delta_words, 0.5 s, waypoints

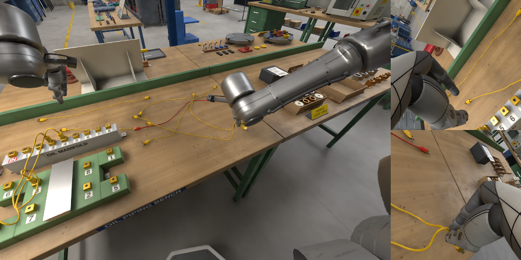R 182 432 462, 14 99 -7, 47 0 88, 0, tips 17 41 135, 18 57 136, 7 47 75, -11 44 66. L -435 284 429, -29 95 -11, 33 0 -94, 16, tips 15 -28 134, 16 -73 135, 7 -47 80, -11 -43 71. Base. Head -9 46. Camera 537, 0 72 69, 100 0 0

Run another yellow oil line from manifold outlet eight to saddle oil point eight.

R right 7 down 72 near 3 tipright 1t501509497i501490497m500500500r500500500 L right 0 tipaway 0 close 1t500500500i500500500m500500500r500500499 B500500500
